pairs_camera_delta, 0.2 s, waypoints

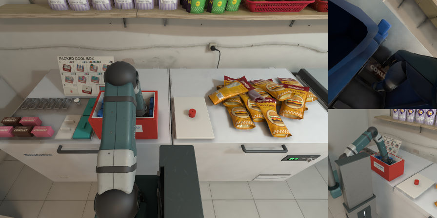R -150 16 1049, -3 54 84, 1 -84 54, 34, tips 15 13 124, 15 80 126, 7 44 70. Base. Head -90 48. Camera 865, 0 -67 -74

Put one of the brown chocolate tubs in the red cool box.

position x=+1 y=-30 z=-36 rotation rx=-0.1 ry=-0.1 rz=+0.0 grip=+1 thumb thumb_x=+0 thumb_y=+0 thumb_z=+0 index index_x=-1 index_y=+3 index_z=+0 middle middle_x=+0 middle_y=+0 middle_z=+2 | base forward=-1 left=+0 turn_left=+0.0
